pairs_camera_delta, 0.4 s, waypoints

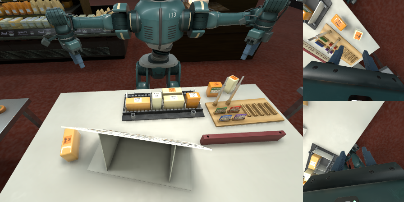R -373 -194 694, 3 69 73, -75 -46 47, 49. L 470 -226 658, 2 68 73, 81 -44 39, 57. Base. Camera 595, -2 -69 -73

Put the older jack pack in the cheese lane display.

R: position x=+0 y=+1 z=+0 | L: position x=+0 y=+1 z=+0 rotation rx=+0.1 ry=+0.0 rz=+0.0 | base forward=-4 left=-10 turn_left=+3.1
